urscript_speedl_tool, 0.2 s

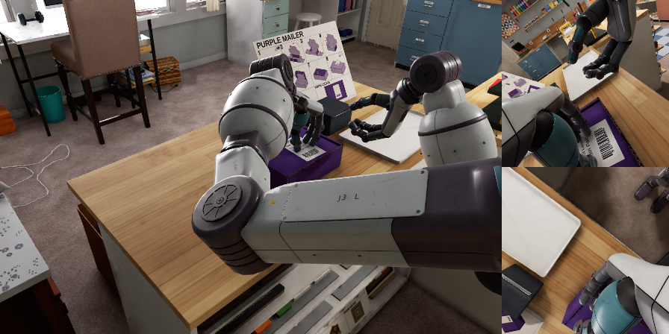R 286 484 951, -68 29 67, 21 96 -21, 26, tips 21 35 153, 30 81 154, 6 82 154. L 147 557 930, -1 100 1, -74 0 -67, 31, tips 22 -32 154, 30 -83 154, 6 -84 154. Base. Camera 652, 0 57 82, 100 0 0

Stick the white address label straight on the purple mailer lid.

speedl(in_tool([0.000, 0.000, 0.000, 0.00, 0.00, 0.00]), a=5) # right
rq_move(198) # right
set_thumb([0.000, 0.000, 0.000]) # right
set_index([0.000, 0.000, 0.000]) # right
set_middle([0.000, 0.000, 0.000]) # right
speedl(in_tool([0.042, 0.001, -0.043, 0.00, 0.00, 0.00]), a=5) # left
rq_move(189) # left
set_thumb([0.000, 0.000, 0.000]) # left
set_index([0.000, 0.000, 0.000]) # left
set_middle([0.000, 0.000, 0.000]) # left
set_base([0.000, 0.000, 0.00])
